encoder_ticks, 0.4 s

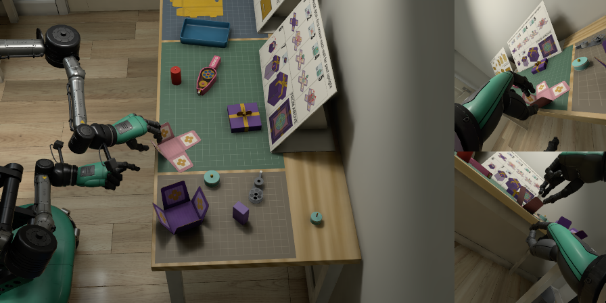R joints 76 20 -115 110 -17 -92 113, 474 33 737, 58 4 -81, 81 3 58, 0, tips 33 78 95, 29 110 121, 5 40 64, -10 38 59, -22 38 55. L joints 85 23 -89 104 14 -109 102, 575 68 874, 37 22 -90, -77 -47 -43, 26, tips 15 -27 124, 24 -67 125, 6 -67 125, -10 -40 66, -22 -39 59. Torso joints 185. Base. Camera 719 -888 2154, 4 58 -81, 100 -6 1
2910,2271,744,3297,1857,997,3331,0,33,78,95,29,110,121,5,40,64,-10,38,59,-22,38,55,3020,2312,1040,3235,2213,809,3207,26,15,-27,124,24,-67,125,6,-67,125,-10,-40,66,-22,-39,59,185,0,0,2048

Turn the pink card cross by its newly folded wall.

2910,2271,744,3297,1857,997,3331,0,33,78,95,29,110,121,5,40,63,-10,38,59,-22,38,55,3015,2311,1036,3225,2206,820,3210,20,15,-31,123,24,-66,125,6,-65,125,-10,-40,66,-22,-39,59,185,0,0,2048
